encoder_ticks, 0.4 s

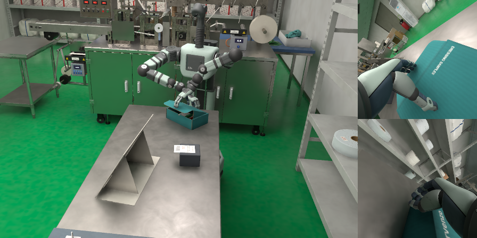R joints 76 26 69 123 5 36 -101, 344 108 849, 14 34 -93, 34 86 37, 7, tips 12 29 105, 17 50 105, 3 49 105, -10 50 102. L joints 120 29 53 115 34 17 -40, 506 59 937, 6 -4 -100, -85 52 -8, 81, tips 13 16 100, 18 -94 102, 4 -94 102, -11 -95 99. Torso joints 716. Base. Camera 2385 793 1814, -83 -33 -44, -39 92 3
2910,2347,2832,3450,2103,2454,896,7,12,29,105,17,50,105,3,49,105,-10,50,102,3416,2379,2649,3360,2430,2245,1592,81,13,16,100,18,-94,102,4,-94,102,-11,-95,99,716,0,0,2048

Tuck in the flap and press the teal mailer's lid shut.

2912,2351,2832,3453,2104,2452,897,8,12,29,105,17,50,105,3,50,105,-11,50,102,3363,2264,2638,3188,2478,2086,1594,81,13,16,100,18,-93,102,4,-94,102,-11,-95,99,716,0,0,2048
